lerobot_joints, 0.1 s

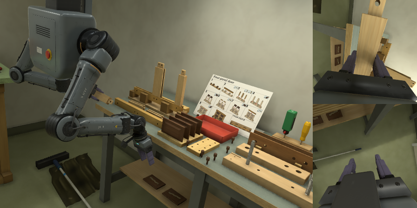R joints -42 11 6 126 6 -69 6, 250 -362 745, 27 -22 -94, -15 -97 18, 58. L joints -19 38 -55 136 70 -40 -96, 344 208 881, 82 7 -57, 57 1 82, 46. Torso joints 511. Base. Camera -579 -1133 1452, 69 63 -34, 70 -70 12
{"right_j1.pos": -42.4, "right_j2.pos": 10.6, "right_j3.pos": 5.7, "right_j4.pos": 126.0, "right_j5.pos": 6.4, "right_j6.pos": -68.9, "right_j7.pos": 5.6, "right_grip.pos": 61, "left_j1.pos": -18.8, "left_j2.pos": 38.3, "left_j3.pos": -54.8, "left_j4.pos": 136.4, "left_j5.pos": 70.3, "left_j6.pos": -40.1, "left_j7.pos": -95.7, "left_grip.pos": 49, "t1.pos": 510.8, "forward.pos": 0.0, "left.pos": 0.0, "turn_left.pos": 0.0}

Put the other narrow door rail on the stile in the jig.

{"right_j1.pos": -42.4, "right_j2.pos": 10.6, "right_j3.pos": 5.7, "right_j4.pos": 126.0, "right_j5.pos": 6.3, "right_j6.pos": -68.9, "right_j7.pos": 5.6, "right_grip.pos": 61, "left_j1.pos": -15.3, "left_j2.pos": 37.8, "left_j3.pos": -53.9, "left_j4.pos": 136.0, "left_j5.pos": 69.1, "left_j6.pos": -40.3, "left_j7.pos": -103.7, "left_grip.pos": 38, "t1.pos": 510.8, "forward.pos": -0.1, "left.pos": 0.1, "turn_left.pos": 0.0}
